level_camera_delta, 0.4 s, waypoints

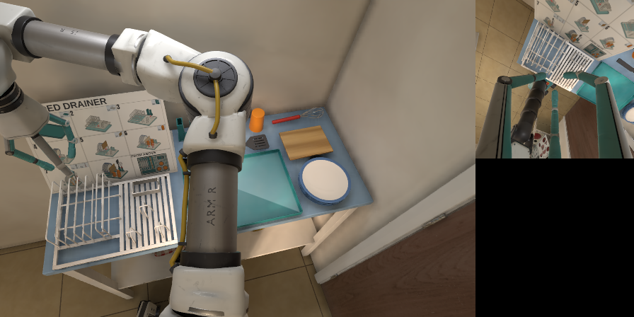R -370 568 333, 0 100 0, 97 0 24, 42, tips 0 -27 200, 24 14 200, -24 14 200. Base. Camera 899, 4 84 54, 100 -5 0

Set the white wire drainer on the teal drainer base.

R500601501t500499500i500500500m500500500 B500500500
